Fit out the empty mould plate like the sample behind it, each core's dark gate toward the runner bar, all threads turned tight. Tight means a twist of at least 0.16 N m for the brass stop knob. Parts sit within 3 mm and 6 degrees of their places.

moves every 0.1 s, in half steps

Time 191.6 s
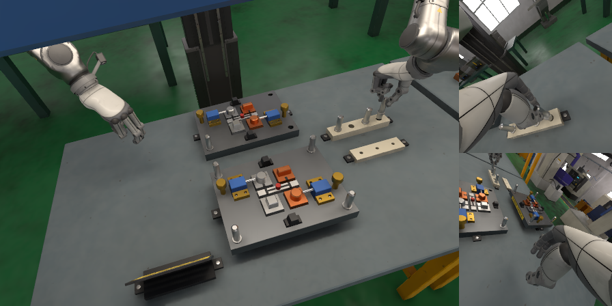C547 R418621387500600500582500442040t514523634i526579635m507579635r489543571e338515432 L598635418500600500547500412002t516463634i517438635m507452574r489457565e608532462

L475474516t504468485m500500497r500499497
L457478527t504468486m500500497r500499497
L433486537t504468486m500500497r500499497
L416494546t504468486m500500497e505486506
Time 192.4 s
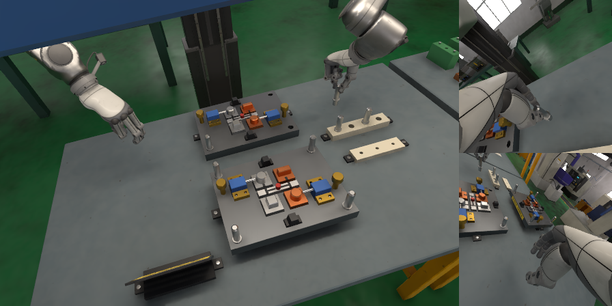C547 R418622387500600501582500442040t514523634i526579635m507579635r489543571e338515432 L565632435500600500547500412002t516463634i517438635m507451568r489453560e611526466

L405500554t504468486e490506485
L405500554t504468486e484506477
L404498551504500501500t504468486e479514471
L404498551t504468486e477520470
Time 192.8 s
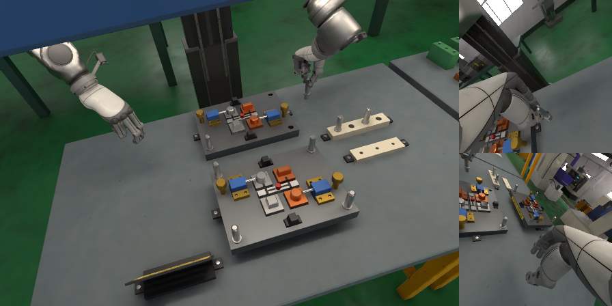C547 R418621387500600500582500442040t514523634i526579635m507579635r489543571e338515432 L544632445500600501547501412002t516463634i517438635m507451568r489453560e608527461

L403500553t504468486e474520467
L406500552t504468486e469522464
L414500546t504468486e468524466
L426500541t504468486e473524471
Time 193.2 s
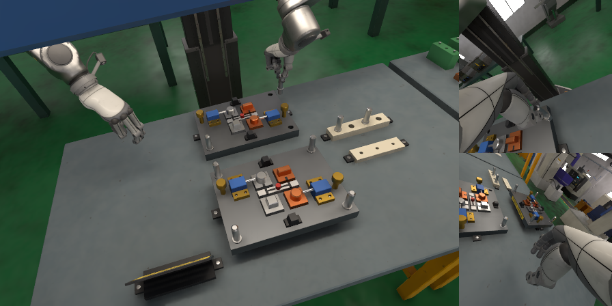C547 R418621387500600500582500442040t514523634i526579635m507579635r489543571e338515432 L524632455500600501547501412002t516463634i517438635m507451568r489453560e601532454

L447500531t504468486e477520479
L469500520t504468486e489512488
L486498511t504468486e493504494
Lt504468486e502502501
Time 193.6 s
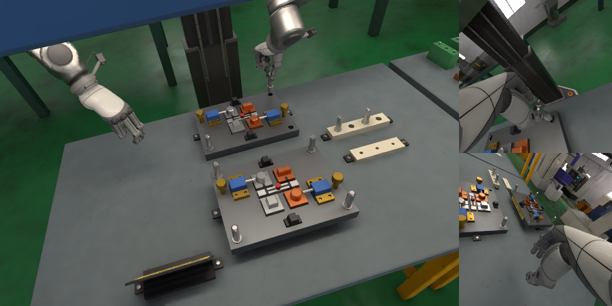C547 R418622387500600500582500442040t514523634i526579635m507579635r489543571e338515432 L518632459500600502547502412002t516463634i517438635m507451568r489453560e598535450

L501498502499500502500t504468486
L501500502t504468486
Lt504468486
L502504501t504468486
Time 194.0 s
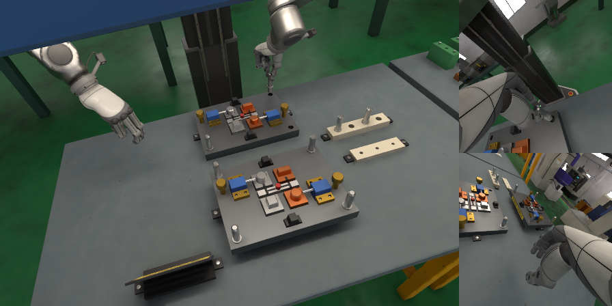C547 R418622387500600500582500442040t514523634i526579635m507579635r489543571e338515432 L518633459499600502547502412002t516463634i517438635m507451568r489453560e598535451

L501508502501500498500t504468486
L501512502t504468486
L499512502t504468486
L499512502t504468486
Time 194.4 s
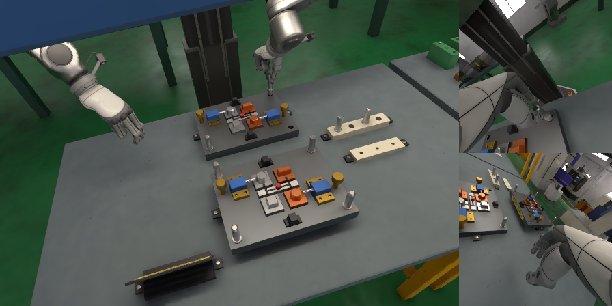C547 R418622387500600500582500442040t514523634i526579635m507579635r489543571e338515432 L518635459500600502547502412002t516463634i517438635m507451568r489453560e597537450

L501510502t504468486
Lt504468486
Lt504468486
L501498502498500499500t504468486
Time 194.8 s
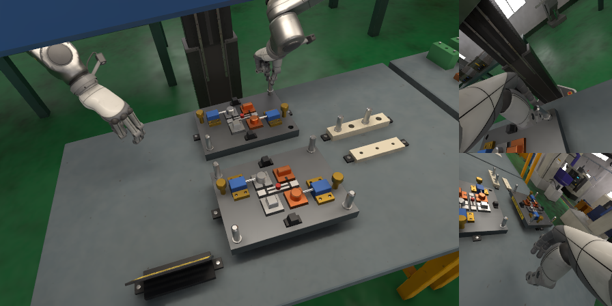C547 R418622387500600500582500442040t514523634i526579635m507579635r489543571e338515432 L518637459500600502547502412002t516463634i517438635m507451568r489453560e597538450

Lt504468486
Lt504468486
Lt504468486
Lt503468486
Lt503468486
L503498503t503468486
Lt503468486
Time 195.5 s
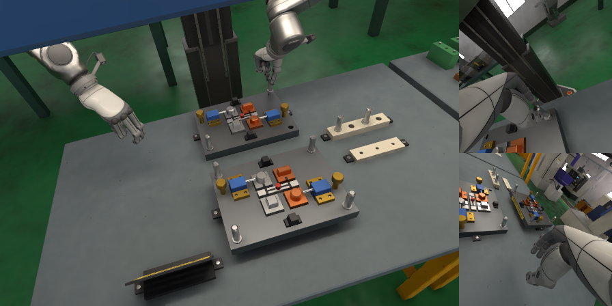C547 R418622387500600500582500442040t514523634i526579635m507579635r489543571e338515432 L518636459500600501547501412002t516463634i517438635m507451568r489453560e597538450

Lt503468486
Lt503468486
Lt503468486
L501506502t503468486
L501516502t503468486e493508496
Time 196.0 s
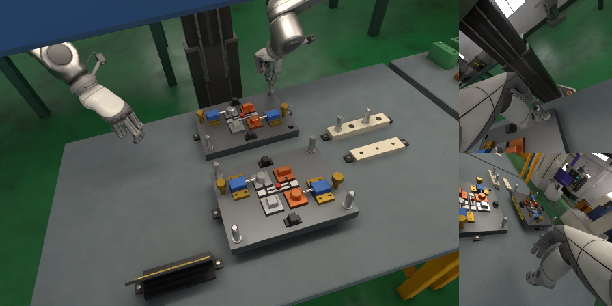C547 R418622387500600500582500442040t514523634i526579635m507579635r489543571e338515432 L518638459500600501547501412002t516463634i517438635m507451568r489453560e597538450

L501520502t503468486e491512495
L501518502t503468486e491512495
L501512502t503468486
L501504502t503468486
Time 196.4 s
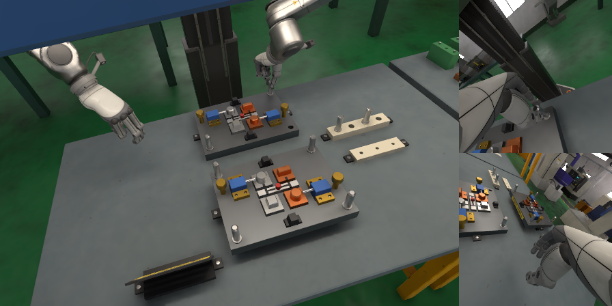C547 R418622387500600500582500442040t514523634i526579635m507579635r489543571e338515432 L518641459500600501547501412002t516463634i517438635m507451568r489453560e596540450

Lt503468486
Lt503468486
Lt503468486
L501504502t501483494i503518493
Lt500501500i500501500
L501502502i500499500
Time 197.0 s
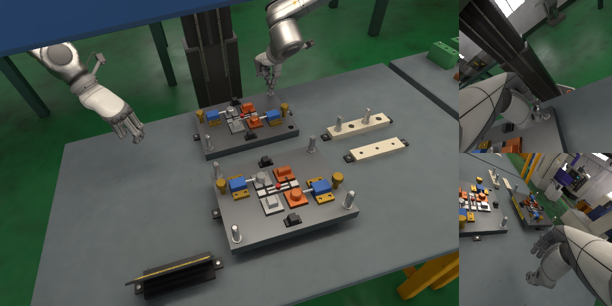C547 R418622387500600500582500442040t514523634i526579635m507579635r489543571e338515432 L518641459500600501547501412003t516464634i517437636m507451568r489453560e596540450

L501500502
L501492502t500500499i500500499
L501480502t500501500i500500499
L506466502t499504500i499496500m500500501
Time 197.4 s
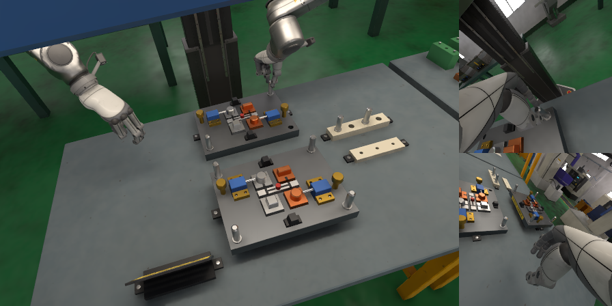C547 R418622387500600500582500442040t514523634i526579635m507579635r489543571e338515432 L518638459500600501547501412007t516466634i517435635m507451568r489453560e596539450

L511454497t499508500i499491500m500499504r500502505
L526460489t498509500i499488500m500501507r500503507
L545478474m500504506r500502508
L566492461i500496500m500502506r500501506
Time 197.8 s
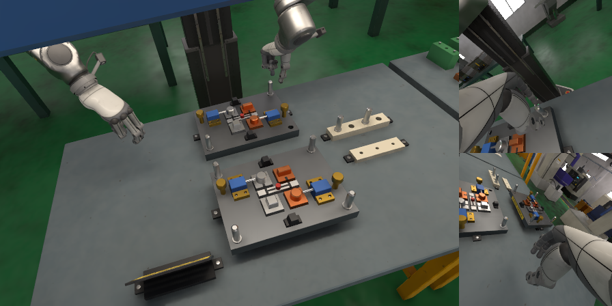C547 R418622387500600500582500442040t514523634i526579635m507579635r489543571e338515432 L525631454500600501547501412020t514475634i516424635m507454575r489456568e600532453

L583500451t500501500m500501504
L593504446m500499504r500500502e524482526
L595506444r500500501e520484523
L593506444498500499500r500500501e514488517
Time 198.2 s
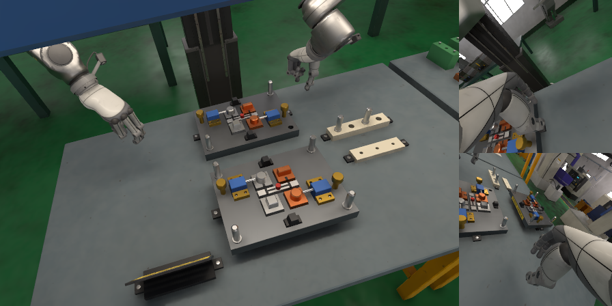C547 R418621387500600500582500442040t514523634i526579635m507579635r489543571e338515432 L545632442499600501547501412021t514476634i516423635m507453579r489456571e606528459

L591506443
L593506444m500500501
L593506444
L593506444
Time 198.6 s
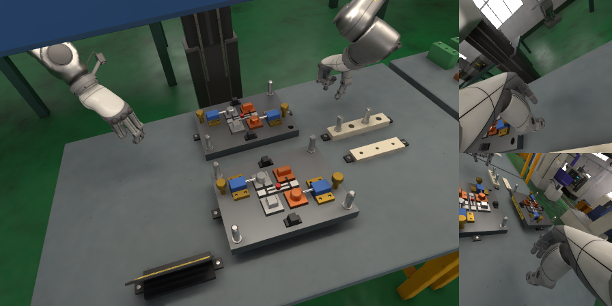C547 R418621387500600500582500442040t514523634i526579635m507579635r489543571e338515432 L565633429499600501547501412021t514476634i516423635m507453580r489456571e608528462

L593506444498500499500e491508489
L588504447
L579504452
L561504463
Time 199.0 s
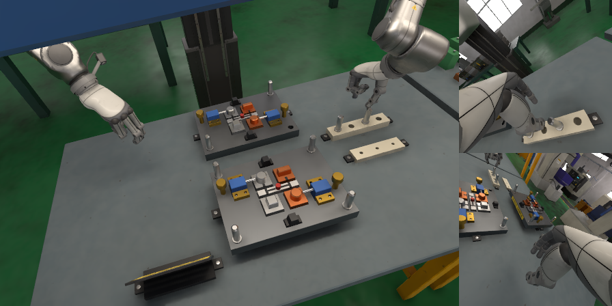C547 R418621387500600500582500442040t514523634i526579635m507579635r489543571e338515432 L584634418498600501548502412021t514476634i516423635m507453580r489456571e607530460

L540502476
L522502488
L509500496
hold
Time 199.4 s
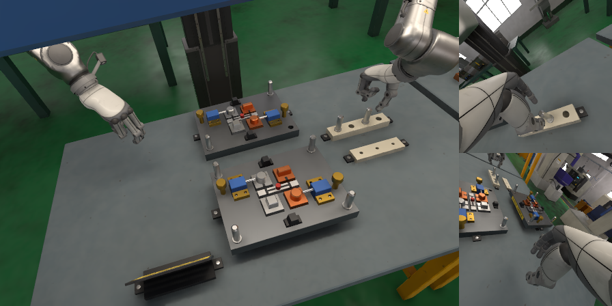C547 R418621387500600500582500442040t514523634i526579635m507579635r489543571e338515432 L588635415499600500547501412021t514476634i516423635m507453580r489456571e605532459

hold
hold
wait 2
L498500501
hold
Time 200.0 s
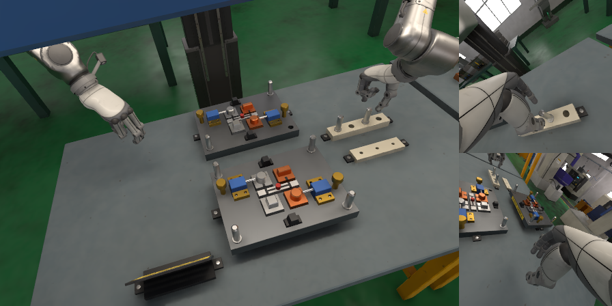C547 R418621387500600500582500442040t514523634i526579635m507579635r489543571e338515432 L588635415499600500547501412021t514476634i516423635m507453580r489456571e605532459

hold
hold
L499508502t501497500i500503500
L498518501499500498500t501496500i500505500
L498524501t501496500i500505500
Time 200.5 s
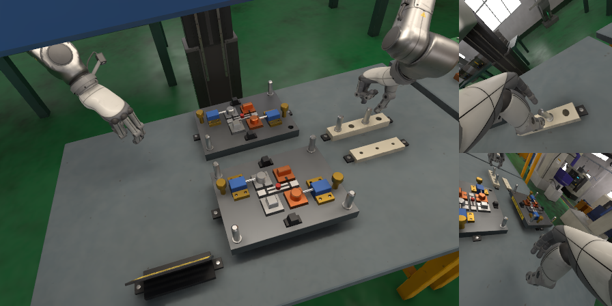C547 R418621387500600500582500442040t514523634i526579635m507579635r489543571e338515432 L587636415499600500547500412019t515474634i516425635m507453580r489456571e605534458

L499526502t501496500i500505500
L501520502i500505500
L501512502t500497500i500505500
Lt500497500i500505500
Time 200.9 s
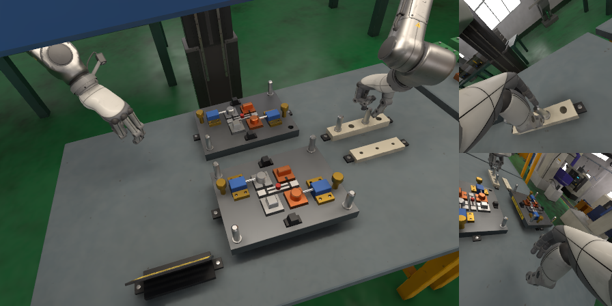C547 R418622387500600500582500442040t514523634i526579635m507579635r489543571e338515432 L587641415500600500547500412011t515470634i516431636m507453580r489456571e603537458

L499500502t501497500i501505500
Lt501497500i501505500
Lt501496500i501506500
Li500506500
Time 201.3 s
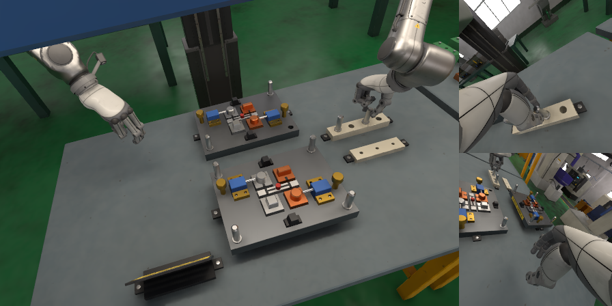C547 R418621387500600500582500442040t514523634i526579635m507579635r489543571e338515432 L587642415500600500547500412006t516467634i517436636m507453580r489456571e603537457

Lt500499500i500503499
Lt501488496i502514494m500500498r500500499
L501494502t503475491i505525488m500500496r500500497e495496490
L501486502t504467485i507531483
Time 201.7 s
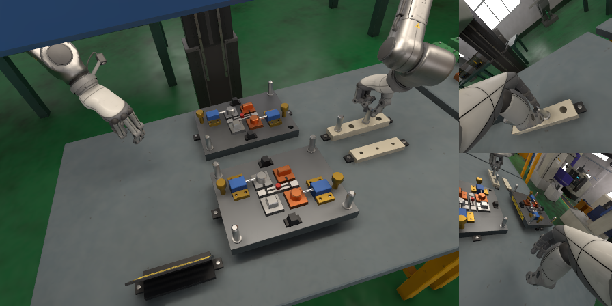C547 R418622387500600500582500442040t514523634i526579635m507579635r489543571e338515432 L587642415500600500547500412003t516466634i517439635m507453579r489456571e603537457

L499476502t503468486i506530484m500500496r500500497
L499470504t503467486i506531484m500500497r500500497
L497470503t503468486m500500497r500500497
L493468502t503468486m500500497r500500497
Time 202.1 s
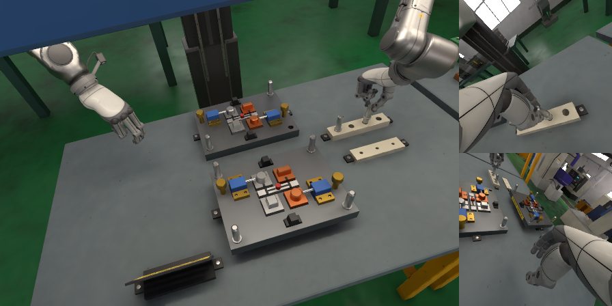C547 R418621387500600500582500442040t514523634i526579635m507579635r489543571e338515432 L587637415500600500547500412002t516464634i518439635m507453575r489456567e605533458

L475458501t504468486m500500497r500499497
L454448501t503468486m500500497r500499497
L432442503502500501500t504468486m500500497r500499497e493462488
L420442504t504468486m500500497e485464479
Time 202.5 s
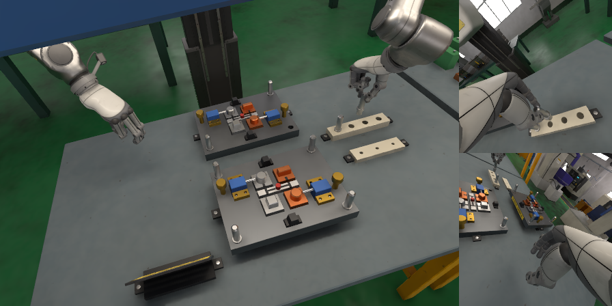C547 R418622387500600500582500442040t514523634i526579635m507579635r489543571e338515432 L580628415500600499547499412002t516464634i518439635m507453571r489455563e606526458

L416458503t504468486m500499498r500499498e483480478
L414478502t504468486m500499498e477494472
L412506502501500502500t504468486m500499499r500499499e470516466
L408526500t504468486e462530460
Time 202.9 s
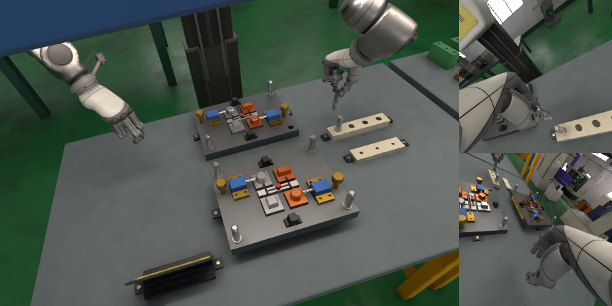C547 R418622387500600500582500442040t514523634i526579635m507579635r489543571e338515432 L558621415500600500547500412002t516464634i518439635m507452568r489454560e601523453

L406536502501500502500t504468486e455536456
L405536504t504468486e452536457
L413534504t504468486e456534464
L428528504499500502500t504468486e458528467
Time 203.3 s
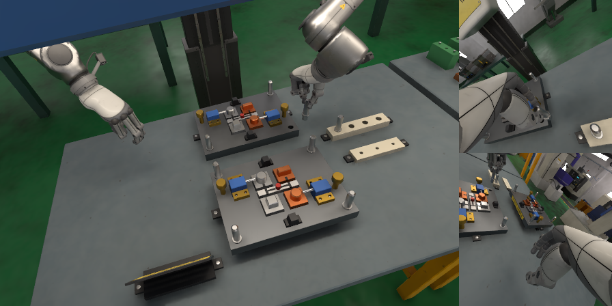C547 R418622387500600500582500442040t514523634i526579635m507579635r489543571e338515432 L538630414500600501547501412003t516464634i518439635m507452568r489454560e592530444

L449520504t504468486
L470510502t504468486
L489502503t504468486
Lt504468486
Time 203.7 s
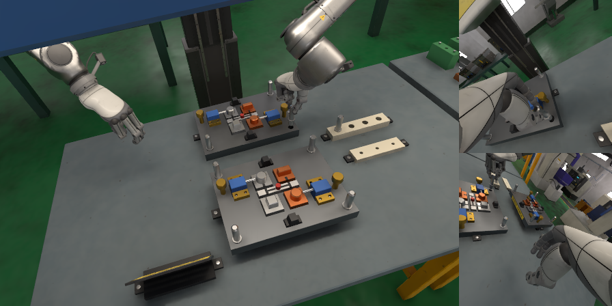C547 R418622387500600500582500442040t514523634i526579635m507579635r489543571e338515432 L530633414499600502547502412003t516464634i518439635m507452568r489454560e587533441

Lt504468486
Lt504468486
Lt504468486
Lt504468486
Lt504468486
Lt504468486
Lt504468486
Lt504468486
Lt504468486
Lt504468486
Lt504468486
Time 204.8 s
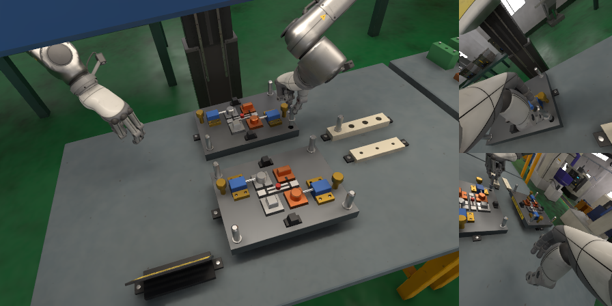C547 R418622387500600500582500442040t514523634i526579635m507579635r489543571e338515432 L530633414499600501547502412003t516464634i518439635m507452568r489454560e588533441

L501502502498500499500t504468486
L499506502497500497500t504468486
L499510504t504468486
L501510504t504468486
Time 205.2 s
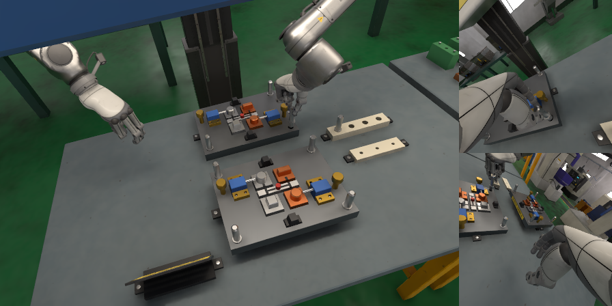C547 R418622387500600500582500442040t514523634i526579635m507579635r489543571e338515432 L530635415500600500547500412003t516464634i518439635m507452568r489454560e587534441

L501510502t504468486
L501506502t504468486
Lt504468486
Lt504468486
Lt504468486
Lt504468486
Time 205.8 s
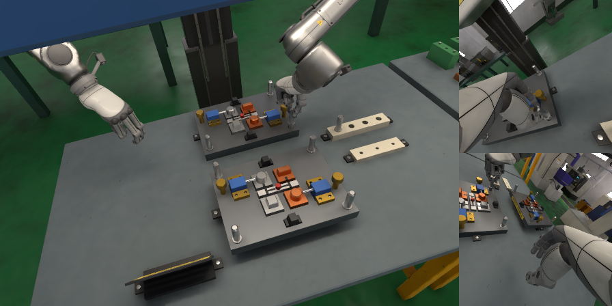C547 R418622387500600500582500442040t514523634i526579635m507579635r489543571e338515432 L530636415500600500547500412003t516464634i518439635m507452568r489454560e587535441

L501504502t504468486
L501514502t504468486
L501520502t504468486
L501518502t504468486
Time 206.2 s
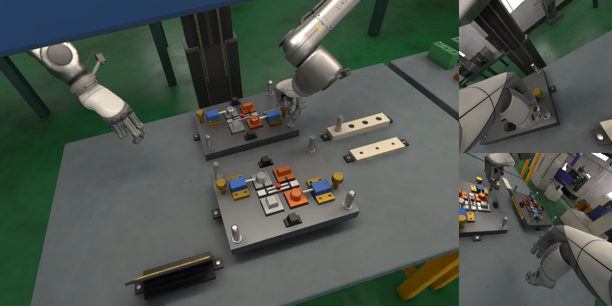C547 R418622387500600500582500442040t514523634i526579635m507579635r489543571e338515432 L530639415500600500547500412003t516464634i518439635m507452568r489454560e586537441

L501512502t504468486
Lt504468486
Lt504468486
Lt504468486
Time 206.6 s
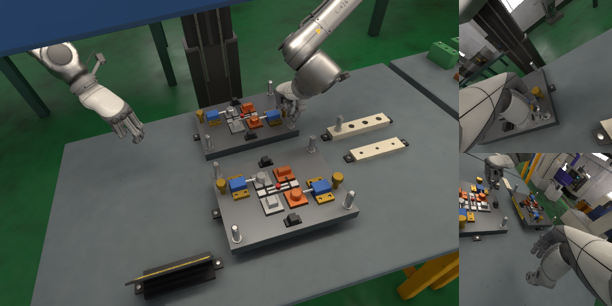C547 R418622387500600500582500442040t514523634i526579635m507579635r489543571e338515432 L530641415500600500547500412002t516464634i518439635m507452568r489454560e586538441

Lt504468486
Lt502483495i503517494
Lt500501500i500501500
L501498502i499500500
Lt500501500i499500499
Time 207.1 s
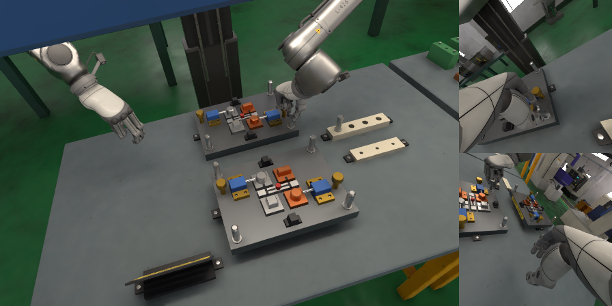C547 R418622387500600500582500442040t514523634i526579635m507579635r489543571e338515432 L530640415500600500547500412006t516466634i518437636m507452568r489454560e586538441

L503492503t500500499i500500499
L501480502t500501500i500499500
L506464502t499504500i499495500m500500501r500500501e504474499
L514452502t499508500i499489499m500500502r500502505e512468503
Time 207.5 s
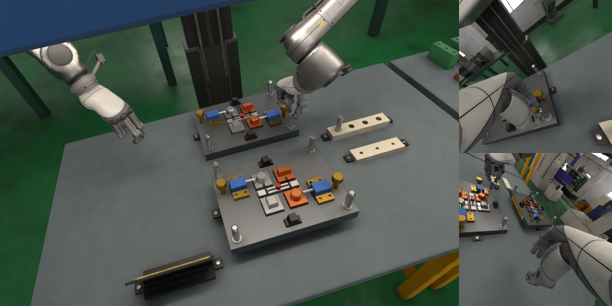C547 R418621387500600500582500442040t514523634i526579635m507579635r489543571e338515432 L531635414500600500547500412009t515468634i517434636m507452568r489454561e587535441

L532460499t499509500i499488499m500501507r500501506e518474509
L556480493t499505500i499492500m500501505r500501506e521488514
L581498488m499500507r500501506e524498519
L600508487m499500506e526506524
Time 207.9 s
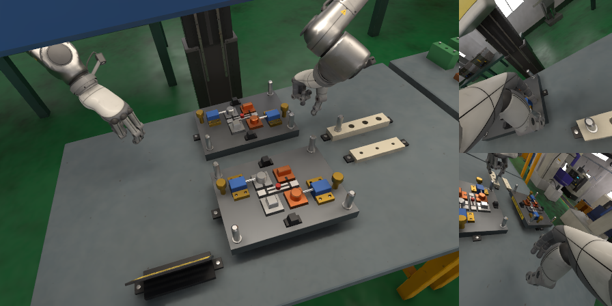C547 R418621387500600500582500442040t514523634i526579635m507579635r489543571e338515432 L542631413500600500547500412021t514475634i516424635m507453575r489456568e592531445

L604510486m500500502r500501503e524508524
L596510486500500500500m500500502e516510517
L576508491m500500502r500500501e508510509
L550504494
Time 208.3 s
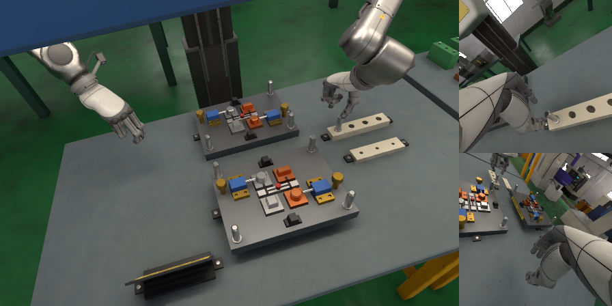C547 R418621387500600500582500442040t514523634i526579635m507579635r489543571e338515432 L563634409499600500547501412021t514475634i516423635m507453579r489457571e597532450

L525502499
L510498501
hold
hold
hold
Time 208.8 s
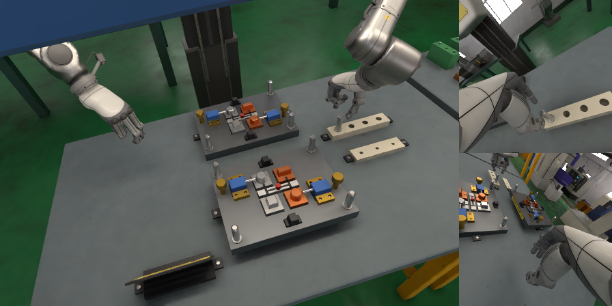C547 R418622387500600500582500442040t514523634i526579635m507579635r489543571e338515432 L565634409500600500547500412021t514475634i516423635m507453580r489456571e598533450

L499510502t500498500i500503500
L498522501t501496500i500505500
L497530503i500505500
L499532502t501497500i500505500
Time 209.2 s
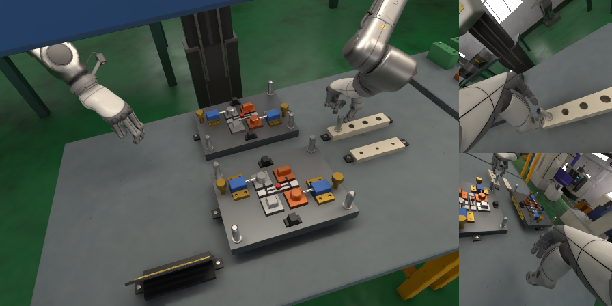C547 R418622387500600500582500442040t514523634i526579635m507579635r489543571e338515432 L565639409500600500547500412015t515471634i516428635m507453580r489456571e596536449

L501524502t500497501i500505500
L501514504i500505500
Lt500497500i500505500
L501500502t501495500i501505500
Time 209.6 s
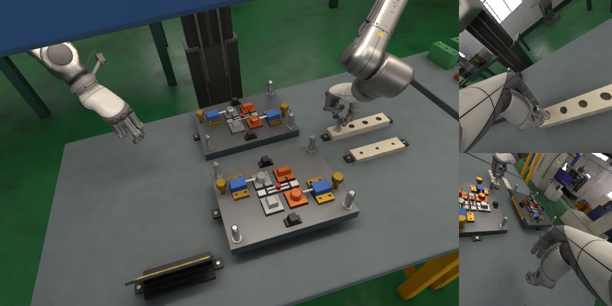C547 R418621387500600500582500442040t514523634i526579635m507579635r489543571e338515432 L565642409500600500547500412009t515468634i517433636m507453580r489456571e595539449

Lt501494500i501506500
Li501506500
Li500501500
Lt501488496i502512495m500500499r500500499
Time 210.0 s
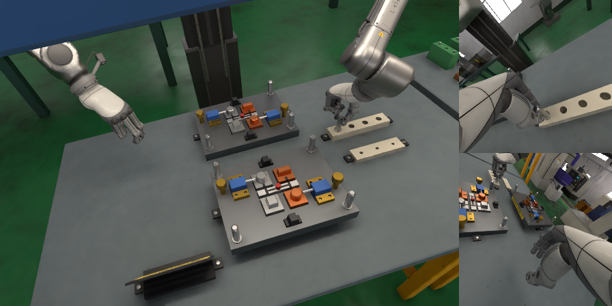C547 R418622387500600500582500442040t514523634i526579635m507579635r489543571e338515432 L565642409500600500547500412005t516465635i517436636m507453580r489456571e595539449

Lt503475490i504524489m500500496r500500497
L499494502t504466484i506532483
L499486502t504467485m500500497r500500497
L501476502t504468486i505532484m500500497r500500497e499480496
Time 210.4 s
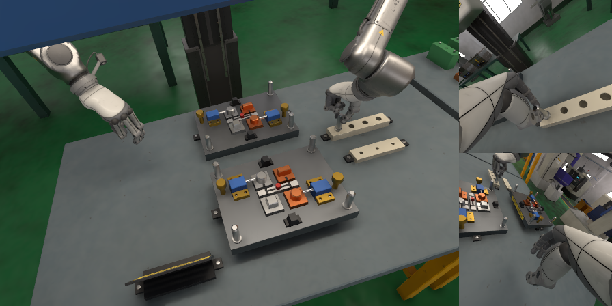C547 R418622387500600500582500442040t514523634i526579635m507579635r489543571e338515432 L565641409500600500547500412001t516463634i518438635m507453576r489456568e596538449

L501470504t504468486m500500497r500500497e502476499
L497466503t503468486i506532484m500500497r500500497
L490464505t504468486m500500497r500499497
L469458512t504468486m500500497r500499497
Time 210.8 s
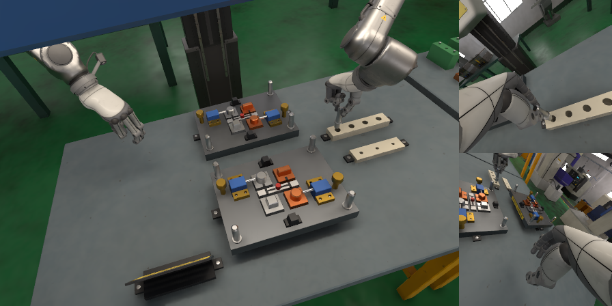C547 R418621387500600500582500442040t514523634i526579635m507579635r489543571e338515432 L563633409500600500547500412002t516463634i518438635m507453572r489456564e597533450

L446454520t504468485m500500497r500499497
L424450526t504468485m500500497e496468493
L410452530t504468485m500499497r500499498e486468483
L403452532t503468486e481474480
